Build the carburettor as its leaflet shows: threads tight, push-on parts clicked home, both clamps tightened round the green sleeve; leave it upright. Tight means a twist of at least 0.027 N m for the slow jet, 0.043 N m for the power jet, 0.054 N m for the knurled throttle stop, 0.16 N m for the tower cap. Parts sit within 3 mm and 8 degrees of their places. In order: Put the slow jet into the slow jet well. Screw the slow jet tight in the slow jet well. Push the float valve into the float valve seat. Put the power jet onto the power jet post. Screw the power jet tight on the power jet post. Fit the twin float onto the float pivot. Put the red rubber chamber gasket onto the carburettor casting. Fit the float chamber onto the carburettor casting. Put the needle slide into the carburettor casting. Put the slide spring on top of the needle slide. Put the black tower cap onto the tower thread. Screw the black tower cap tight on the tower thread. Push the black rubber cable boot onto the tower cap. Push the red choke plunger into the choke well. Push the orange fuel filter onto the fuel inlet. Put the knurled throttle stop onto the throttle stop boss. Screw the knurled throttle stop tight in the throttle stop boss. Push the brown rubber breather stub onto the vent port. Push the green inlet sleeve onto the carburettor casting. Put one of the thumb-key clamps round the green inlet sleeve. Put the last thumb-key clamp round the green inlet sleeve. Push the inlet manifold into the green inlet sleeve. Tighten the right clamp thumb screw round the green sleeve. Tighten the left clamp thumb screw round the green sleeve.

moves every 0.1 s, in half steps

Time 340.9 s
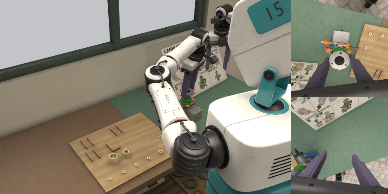C534 R582671567500600500600500509074e630618511 L546683532491599506445500417057e511629466

L500510500
L500510500
L500508500
L500504500
hold
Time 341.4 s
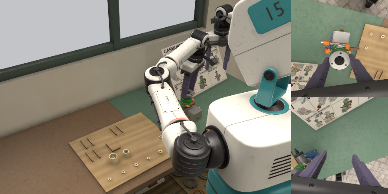C534 R582671567500600500600500509074e630618511 L546684532491599506445500416057e510630466

hold
L500500500
hold
hold
hold
L500500500500500500511
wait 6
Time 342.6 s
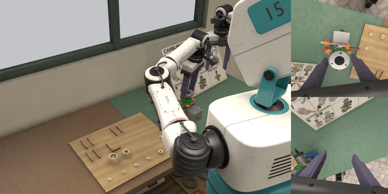C534 R582671567500600500600500509074e630618511 L546684532491599506445500416068e510630466

hold
L500498500
L500490500499500499500
L500486500496500496500
L501486499495500491500
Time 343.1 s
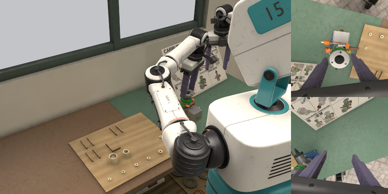C534 R582671567500600500600500509074e630618511 L546683532492600505445500416068e511629466

L501490499495500489500
L500492500493500490500
L500496500494500494500
L503498500497500497500
